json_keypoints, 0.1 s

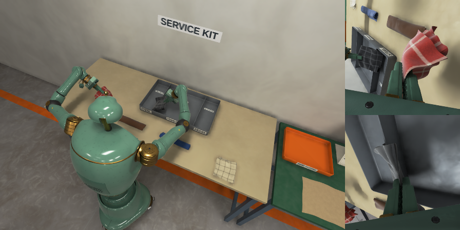R 649 -124 113, -1 56 -83, -3 -83 -56, 3. L 461 313 204, 0 -76 -65, 0 65 -76, 4. Base. Camera -357 -481 1287, 60 17 -78, 35 -93 7
{"right": {"points": [650.1, -191.4, 212.8, 648.9, -114.7, 119.8, 648.2, -133.7, 106.9]}, "left": {"points": [461.2, 404.2, 282.4, 460.9, 321.0, 195.1, 460.8, 305.4, 213.2]}, "base": [0.0, 0.0, 0.000]}

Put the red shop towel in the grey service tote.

{"right": {"points": [651.5, -210.1, 198.6, 649.8, -129.3, 109.3, 649.2, -145.1, 97.2]}, "left": {"points": [461.3, 403.9, 282.6, 460.9, 319.7, 196.5, 460.8, 306.5, 211.8]}, "base": [0.0, -0.2, 0.000]}
